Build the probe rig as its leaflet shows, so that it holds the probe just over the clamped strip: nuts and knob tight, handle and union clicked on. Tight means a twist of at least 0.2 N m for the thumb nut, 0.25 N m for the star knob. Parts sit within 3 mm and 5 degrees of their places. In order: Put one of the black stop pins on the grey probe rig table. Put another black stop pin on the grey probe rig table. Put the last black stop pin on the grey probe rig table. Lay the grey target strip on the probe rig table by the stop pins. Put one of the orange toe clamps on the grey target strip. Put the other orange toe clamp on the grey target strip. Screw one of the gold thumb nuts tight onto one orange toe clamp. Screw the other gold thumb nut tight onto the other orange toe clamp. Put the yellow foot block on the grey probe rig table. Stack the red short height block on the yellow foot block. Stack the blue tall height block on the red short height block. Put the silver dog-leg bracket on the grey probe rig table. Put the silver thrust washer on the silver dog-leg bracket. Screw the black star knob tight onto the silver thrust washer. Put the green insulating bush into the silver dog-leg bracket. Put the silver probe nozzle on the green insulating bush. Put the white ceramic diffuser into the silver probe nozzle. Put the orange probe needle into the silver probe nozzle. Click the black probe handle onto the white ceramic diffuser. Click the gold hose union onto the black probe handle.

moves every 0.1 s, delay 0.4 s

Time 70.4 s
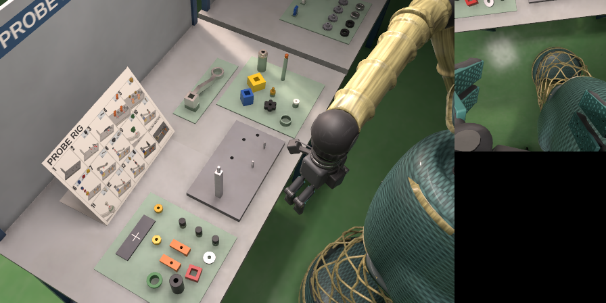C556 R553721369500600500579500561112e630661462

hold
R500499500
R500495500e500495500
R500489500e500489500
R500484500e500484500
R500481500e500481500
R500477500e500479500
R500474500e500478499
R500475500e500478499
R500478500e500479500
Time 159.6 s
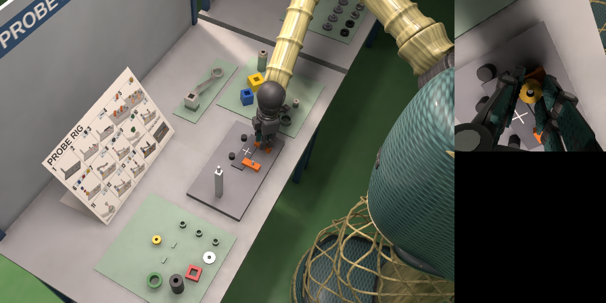C556 R536804464500600499508499400024e584683555

R501500500500552499500
R501500500500552499500
R501500500501552499500e500508501
R501500500501552499500
R500500500500542499500
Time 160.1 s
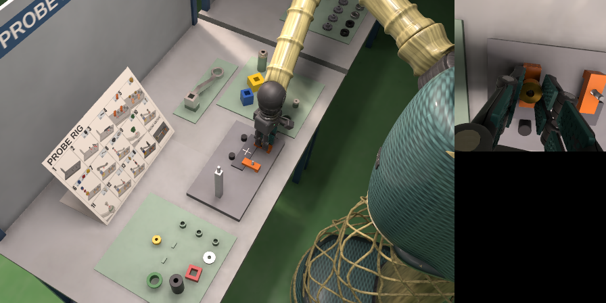C556 R537804464500600500429499429024e586686557

R500500500500522499500
R500500500500507499500
hold
hold
R500500500500499499510
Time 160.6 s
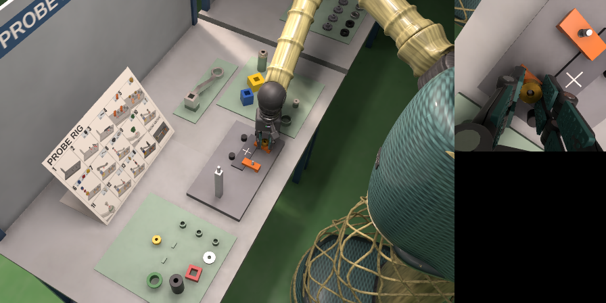C556 R537804464500600500401500513024e587689558

hold
hold
hold
R501500499500491500500
R501500499500471500500
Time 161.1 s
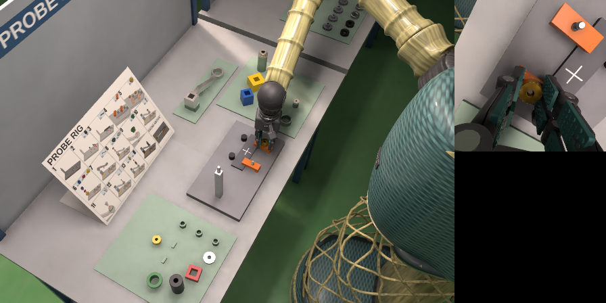C556 R537804464500600500402500519031e587690558

R500500500500454500500e498495498
R499499500500448500500
R500499499499449500500
R500499499499449501500
R500500500500448501500e499495498
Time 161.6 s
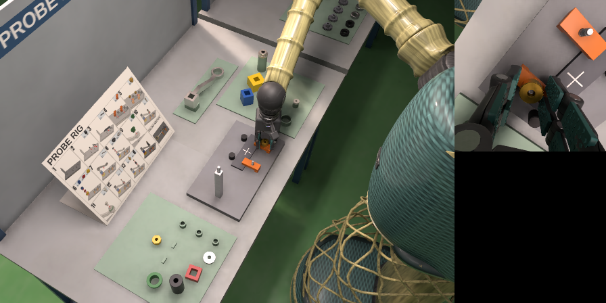C556 R537805464500600500400501499035e586689558

R500500500500448500500
R500500499500449500500
R500499499500449500500
R500499499500448500500e498495498
R500500499499448500500
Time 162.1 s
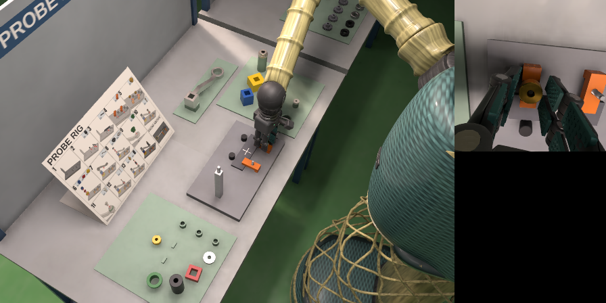C556 R537805464500600500443500418035e585685556

R500500500499448500500
R500500500500448500500
R500499500500449500500
R500500499499449500500e499496498
R500500499499448500500
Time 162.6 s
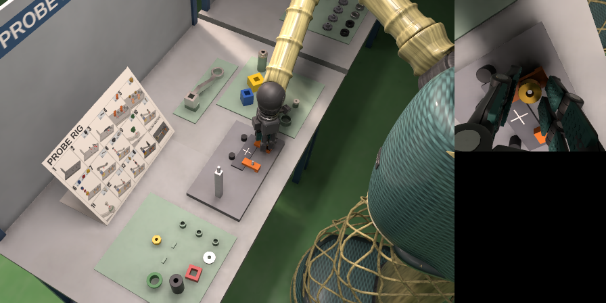C556 R537804464501600500535499406035e584682554

R501500500500448501500
R500499500500449501500e498495497
R500499499500448500500
R500500500500448500500
R500500500499449500500e498495496
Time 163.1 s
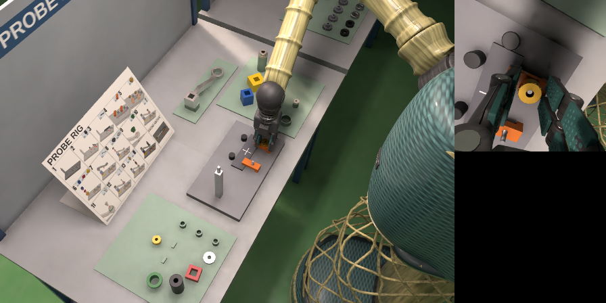C556 R537805464501600499597499475035e582678552

R500500499499449500500
R500500500500448500500e498496497
R500500500500448500500
R500499499500448500500
R500499499500449501500
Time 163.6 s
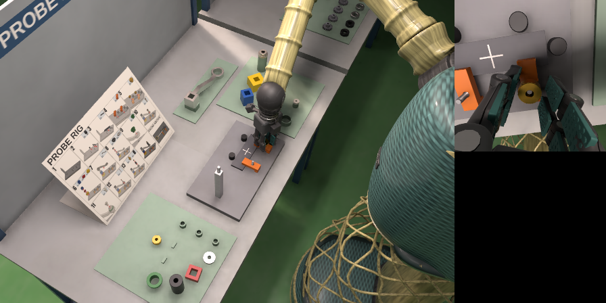C556 R537805464501600500576499565035e581675550

R500500499499448501500e499496498
R500500500499448500500
R500500501500452500500
R500500500500470500500
R500499499500489500500
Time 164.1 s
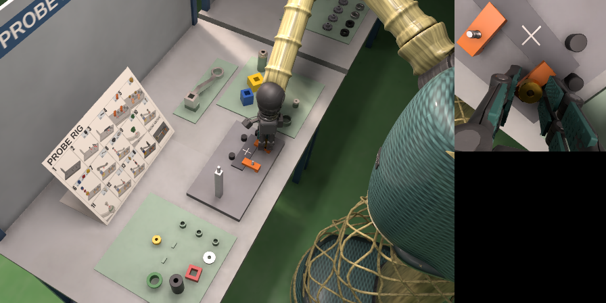C556 R537804464501600500490500600035e580672548

hold
hold
R500500499500500500478
hold
hold
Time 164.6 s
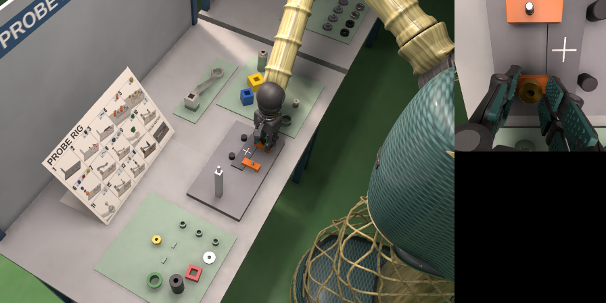C556 R537805464501600500431501573035e579670547

hold
R500500499500504500500e501503502
R500500499500522500500e502505503
R500500500501541500500
R500500500501550500500
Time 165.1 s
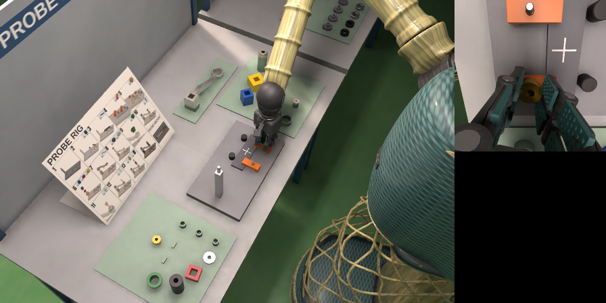C556 R537805464501600500431501572025e579670547

R500500500501551500500e502507505
R500500500501552500500
R500500500501552499500
R500500500501551499500
R500500500501551500500e502506503
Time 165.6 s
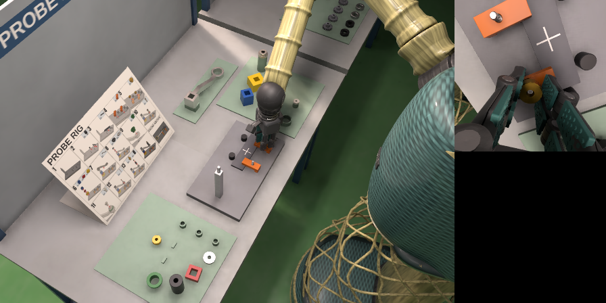C556 R537805464501600500475500597025e580672548

R500500500501552500500
R500500500501552499500
R500500500501552499500e501506503
R500500500501552499500
R500500500500552499500
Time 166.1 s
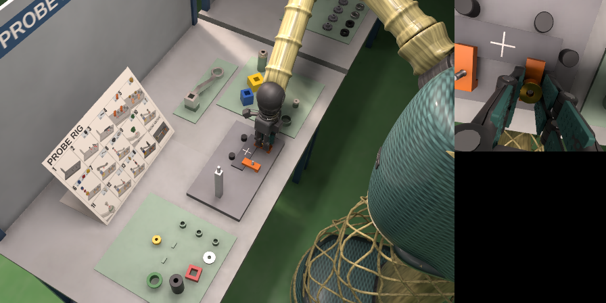C556 R537805464501600500564500576025e581675550

R501500500500551499500e503507504
R501500500500552499500
R501500500501552499500
R501500500501551499500e501507503
R501500500500552499500
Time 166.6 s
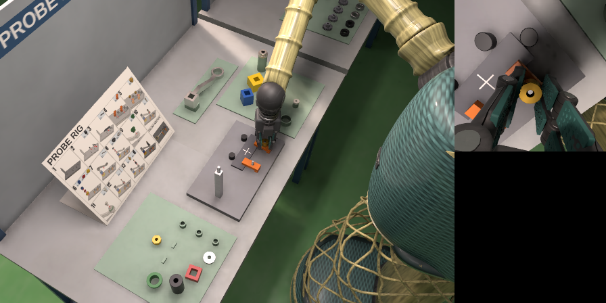C556 R537805464501600500600499490024e582678552

R501500500500552500500
R501500500500552500500e504507505
R501500500500552499500
R501500500501551499500
R501500500501551499500e501507502
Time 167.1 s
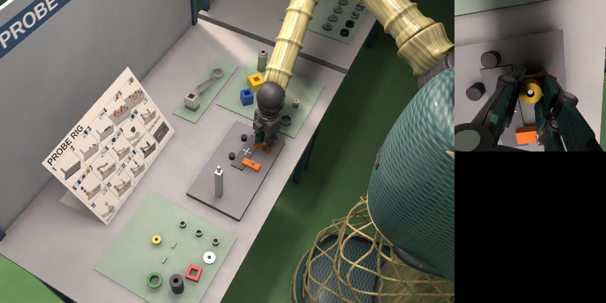C556 R536805464501600500549500413024e583681554

R501500500501552499500
R501500500501552499500
R501500500501552499500e501508502
R501500500501552499500
R501500500501551499500
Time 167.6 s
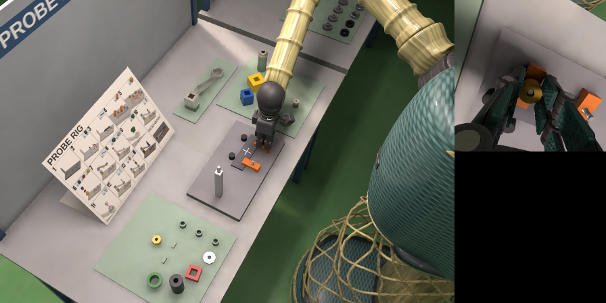C556 R536805464500600500457500410024e585685556

R500500500501551499500e501507503
R500500500500538499500
R500500500500518499500
hold
hold
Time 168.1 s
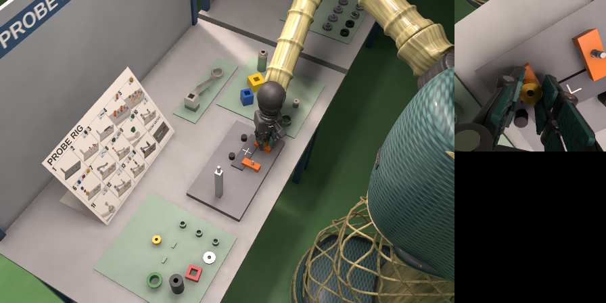C556 R537805464500600500401500484024e586689558

R500500500500500499510
hold
hold
hold
R500500499500495500500
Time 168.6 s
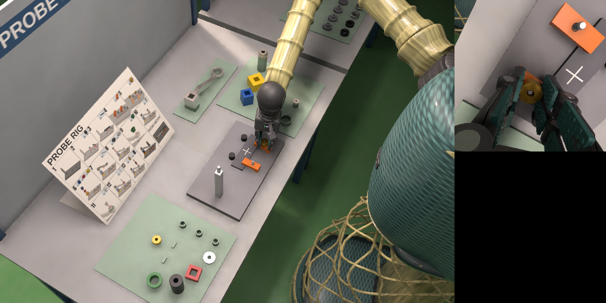C556 R537805464500600500402500519024e587691558

R500500499500476500500
R500499499500458500500
R500499499500450500500
R501500499499449500500e499495498
R500500500499449500500
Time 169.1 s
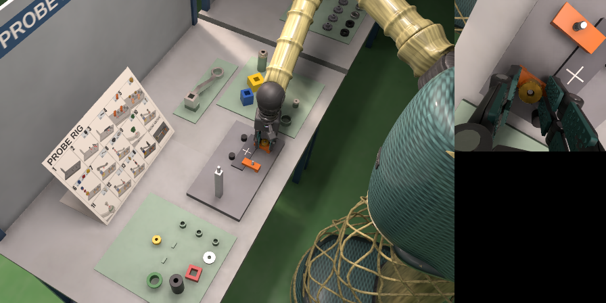C556 R537805464501600500401501516035e586690558

R500500501500449501500
R500499500500448501500
R501499499500448500500e498495497
R500499499500448500500
R500500500499449500500
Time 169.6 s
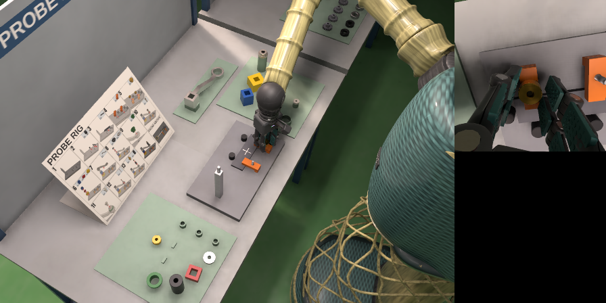C556 R537805464501600500424501435035e585687557

R500500500499449500500
R500500499500448500500e497495497
R500500499500448500500
R500500500500449500500
R500500500499449500500
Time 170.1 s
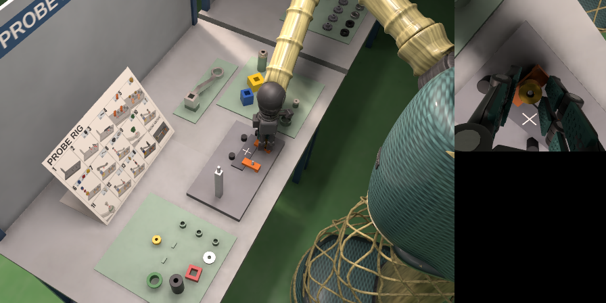C556 R537805464500600500510500400035e584683555

R500499499499449500500e498495497
R500499499500448500500
R500500500500448500500
R500500500500449500500e498495497
R500500500499449500500
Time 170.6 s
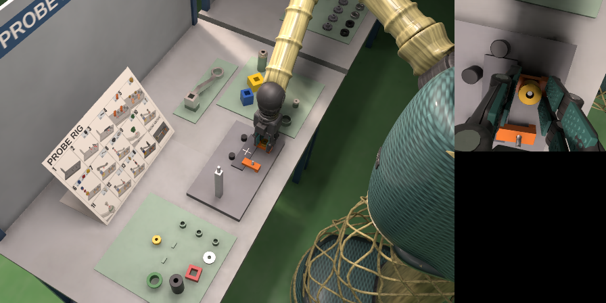C556 R537805464501600500587499451035e582679553

R500500499499448500500
R500499499500448501500
R500499499500449501500e498495496
R500500500500449500500
R500500500500449500500
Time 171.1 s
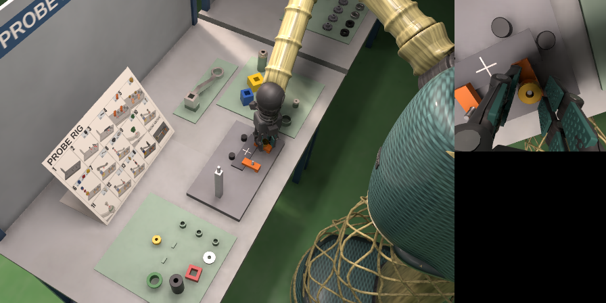C556 R537805464501600500590499543035e581676551

R500500500500448500500e498495497
R500500499500448500500
R500500500500449500500
R500499500499449500500
R500499499499464500500e499498498
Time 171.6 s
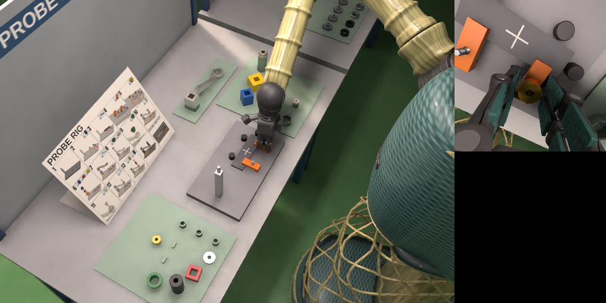C556 R537805464501600500517500599035e580673549

R500499499500484500500
R500500500
hold
R500500500500501500478
hold
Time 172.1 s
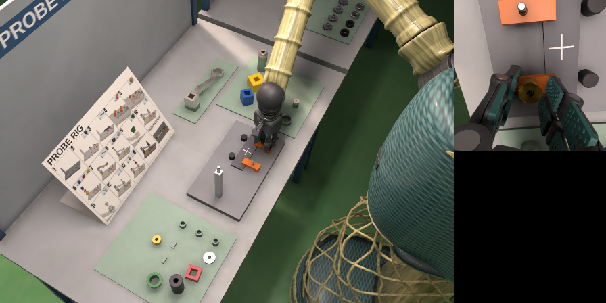C556 R537805464501600500435501576035e579670547

R500500499500500500500
hold
R500500499500501500500
R500500499500515500500
R500500500500535500500e502505503
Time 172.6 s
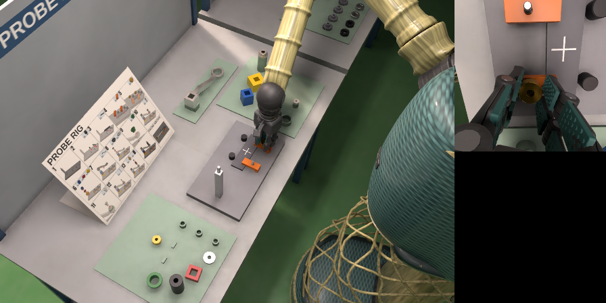C556 R537805464501600500433500574025e579670547

R500500500501548500500
R500500500501551500500e502507504
R500500500501552500500
R500500500501552499500
R500500500501551499500
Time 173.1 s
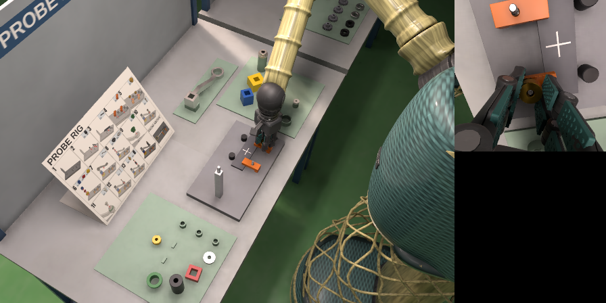C556 R537805464501600500453500588025e579671548

R500500500501551500500e502506504
R500500500501551500500
R500500500501552499500
R500500500501551499500e502506504
R500500500501551499500
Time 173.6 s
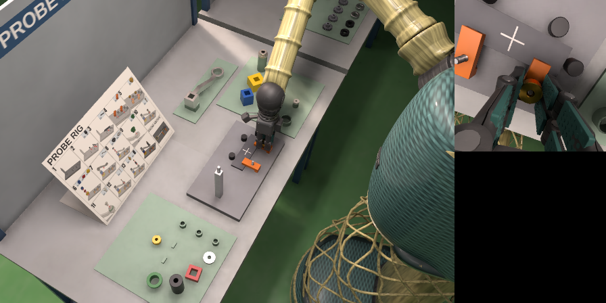C556 R537805464501600500545500589025e580674549

R501500500500552499500
R501500500500552499500
R501500500501551499500e503507505
R501500500501551499500
R501500500500552499500
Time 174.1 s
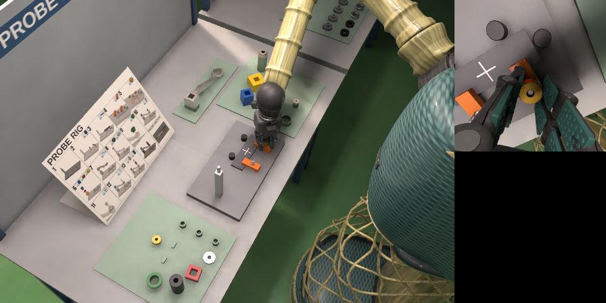C556 R537805464501600500599499515025e581677552

R501500500500552500500
R501500500500551499500e503508504
R501500500500551499500
R501500500501552500500e502508503
R501500500501552500500
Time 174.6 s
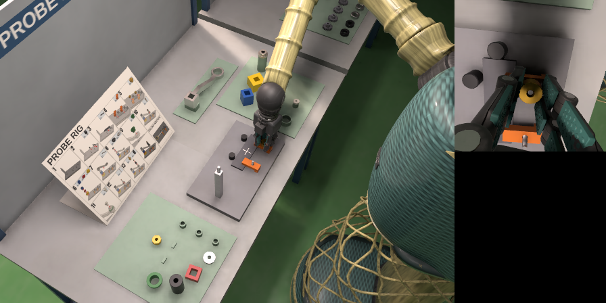C556 R536805464501600500569499428025e583680553

R501500500500552499500
R500500500500552499500e502508503
R500500500500538500500
R500500500500518500500
hold
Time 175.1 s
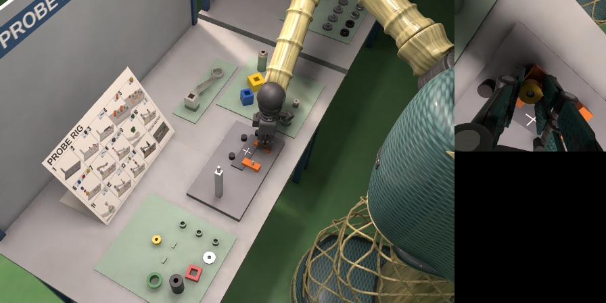C556 R537805464500600500473500404025e584685556

hold
R500500500500503500514
hold
hold
hold
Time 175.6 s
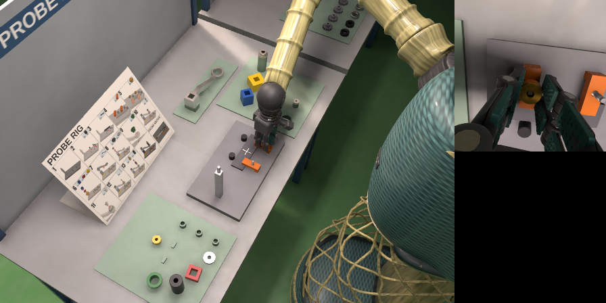C556 R537805464500600500437500423025e585686556

R500496499500500500500
R500483499500498500500
R499469498500494500500
R494458493500489500500
R488453487500486500500e501475493
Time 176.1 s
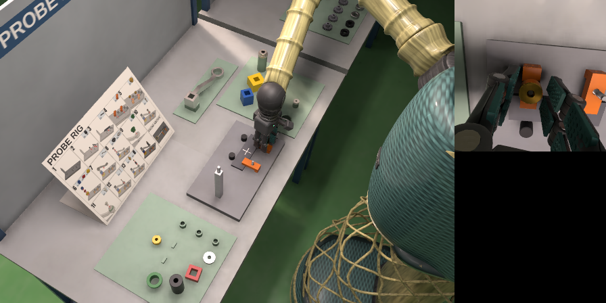C556 R537805464500600500435500424039e585686556

R480454481500484500500e492478487
R475459476501483499500
R471465472500483499500
R469469469500484500503
R467474467500484500500
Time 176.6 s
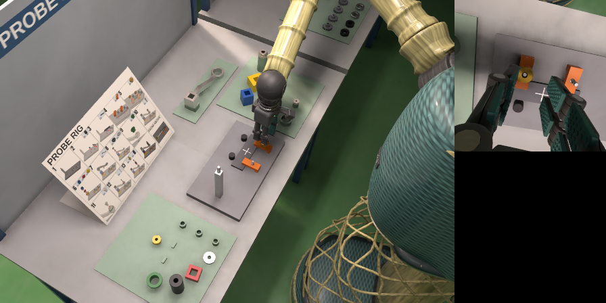C556 R534788462500600500446500416039e588676555

R466477466500484500500e470493473
R464481465499484500500
R464485464499484501500
R463488463500483501500
R463491463500483501500
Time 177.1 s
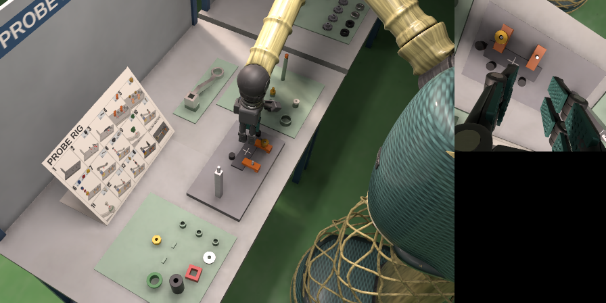C556 R517768445501600500477501403042e572666539

R462494462500484501500
R462497463499484501503e470510466
R462500463499484501500e470515465
R462503464500484501500
R463507463500484501500
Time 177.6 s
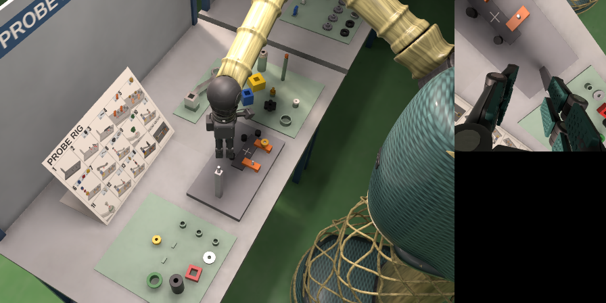C556 R497761425501600500508500400042e555666521

R463510463500484501500
R464515464500484501500
R465519466499484501500
R466524468499484501500
R468528470500484501500
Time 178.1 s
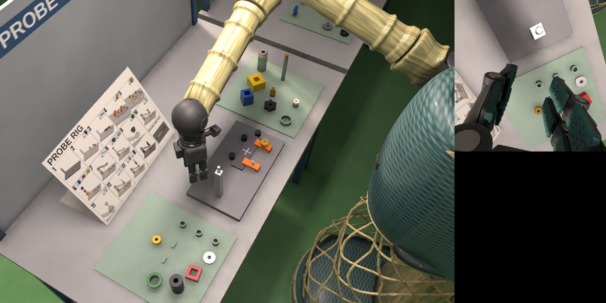C556 R477763405501600500537500407045e539675500

R471534472500484501500
R474539475500484501500
R479544480500484502500
R484547485500484502500
R489548491499485501500
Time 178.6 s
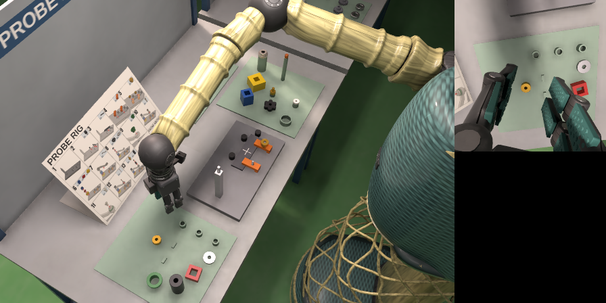C556 R461773389502600500561499421045e530686483

R493545495499487501500
R497537499500490502500
R499526500500494501500
R500512501500498501500
R500504501
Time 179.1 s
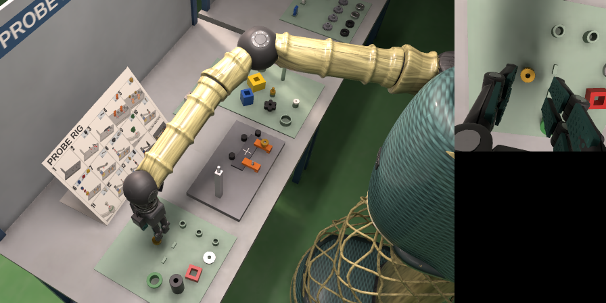C556 R450796378502600500581498442045e524704467

hold
hold
hold
R501506500
R502513500500499500500
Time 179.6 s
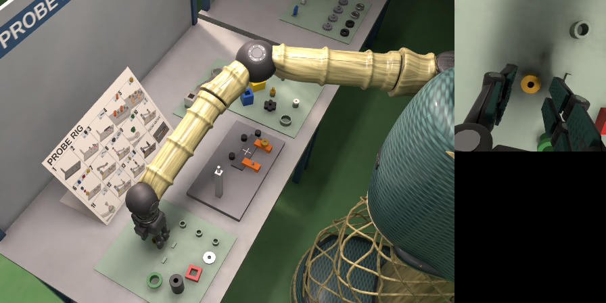C556 R449807378501600500587499450045e524711465

R502516500
R500513500
R500507500
hold
hold
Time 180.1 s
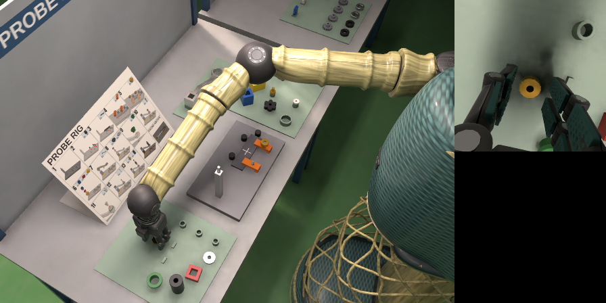C556 R450811378501600499587499451045e523713465

R500500500500500500468
hold
hold
hold
R501497500
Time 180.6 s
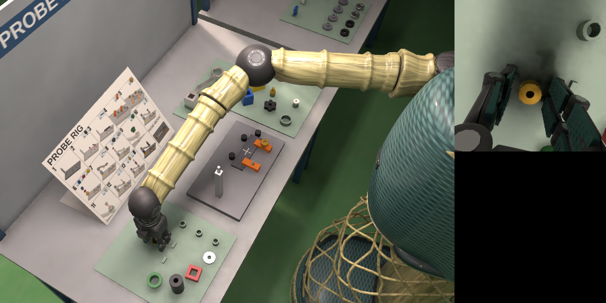C556 R450814378501600500587499451045e523715464

R501484500500496500500
R503469502500491501500
R508456506500487500500
R513450511500483500500
R518450516500481500500
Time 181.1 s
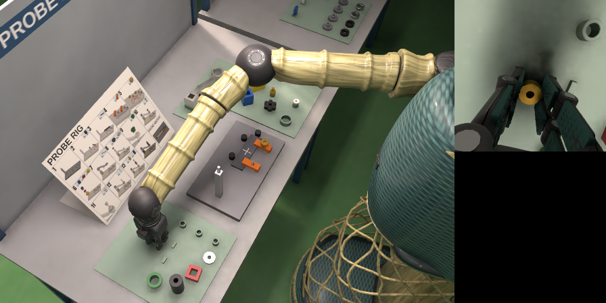C556 R450811378501600499588499453025e524714465

R523454520500481499500
R527457523500481499500
R529460526500480499500
R532464528500480499500
R534468530501481499500
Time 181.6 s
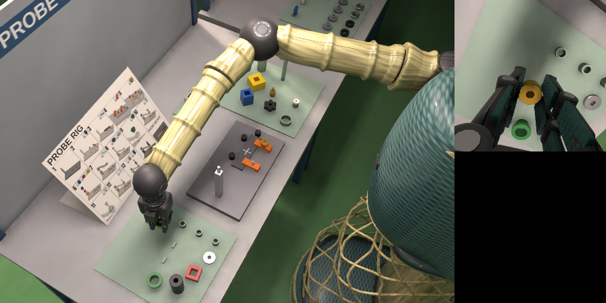C556 R456789383499600500598501478025e526700475

R536472532501481499500
R537474533500480499500
R539479534500480498500
R539482535500481498500
R540487534500481499500e527498542
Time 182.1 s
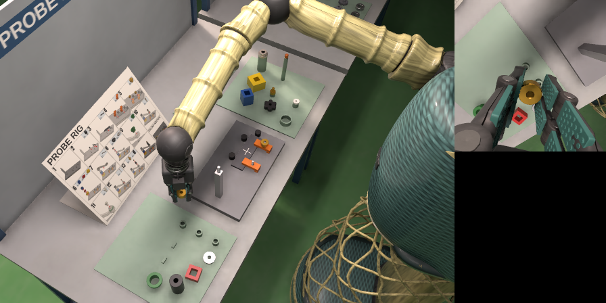C556 R473770398499600500599501514025e534687496

R541491535500481499500e529500542
R541497536500480499500
R540502536500480499500
R540510535501481499500
R539517533501481499500
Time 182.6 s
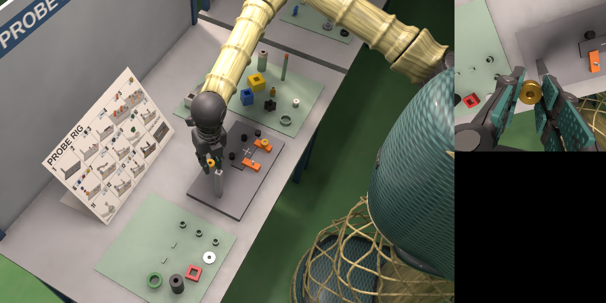C556 R493760416499600499588501548025e548680519

R535526530500481499500
R531533526500481499500e523523527
R525541522501481499500e516527520
R519547516501480499500
R512549510500481500500
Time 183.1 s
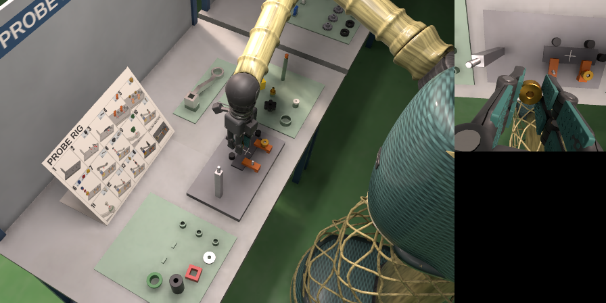C556 R514765435500600499565501576025e565682540

R507547505500483500500
R504538502500488500500
R502528501500493500500e498518501
R501515500
hold
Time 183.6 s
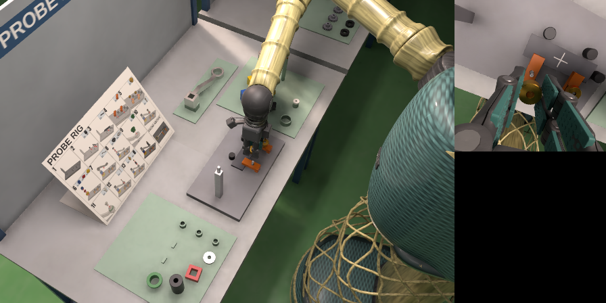C556 R525789444501600500534500594025e572696549

hold
hold
R500503499
R499508499
R499513500
R500513500
